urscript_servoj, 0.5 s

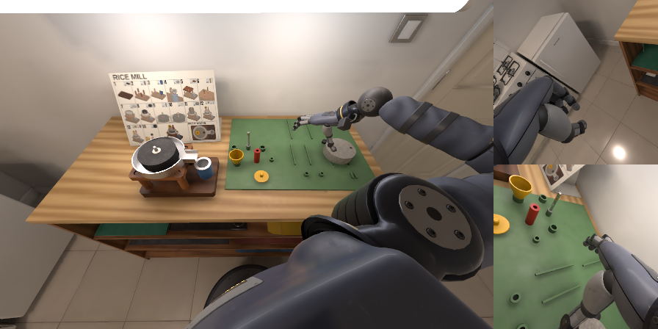R joints 97 116 -100 119 92 -52 -10, 355 -499 126, 0 0 -100, 98 18 0, 96, tips 15 -35 108, 21 128 109, 4 129 110, -12 129 106, -29 121 88. L joints -33 51 70 136 63 -102 30, 300 500 199, 0 -1 -100, -88 -48 0, 10, tips 15 -29 124, 15 -64 126, 7 -44 74, -10 -40 66, -21 -40 60. Torso joints 709. Base. Head -34 52. Camera 113 -42 554, 52 -35 -78, -56 -83 0
servoj([1.6866, 2.0248, -1.7374, 2.0712, 1.6024, -0.8996, -0.1702]) # right
rq_move(0) # right
set_thumb([0.015, -0.035, 0.108]) # right
set_index([0.021, 0.128, 0.109]) # right
set_middle([0.004, 0.129, 0.110]) # right
set_ring([-0.012, 0.129, 0.106]) # right
set_little([-0.029, 0.121, 0.088]) # right
servoj([-0.5714, 0.8988, 1.2193, 2.3736, 1.0930, -1.7748, 0.5191]) # left
rq_move(229) # left
set_thumb([0.015, -0.029, 0.124]) # left
set_index([0.015, -0.064, 0.126]) # left
set_middle([0.007, -0.044, 0.074]) # left
set_ring([-0.010, -0.040, 0.066]) # left
set_little([-0.021, -0.040, 0.060]) # left
set_torso([0.709])
set_base([0.000, 0.000, 0.0000])
set_head([-0.5890, 0.8998])

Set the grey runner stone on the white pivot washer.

servoj([1.7526, 2.1110, -1.7826, 1.7352, 1.8541, -0.9963, -0.6709]) # right
set_ring([-0.013, 0.129, 0.106]) # right
set_little([-0.030, 0.123, 0.085]) # right
servoj([-0.5698, 0.9032, 1.2213, 2.3730, 1.0954, -1.7782, 0.5214]) # left
rq_move(228) # left
set_index([0.016, -0.064, 0.126]) # left
set_little([-0.021, -0.040, 0.059]) # left
set_torso([0.708])
set_base([0.000, 0.000, 0.0002])
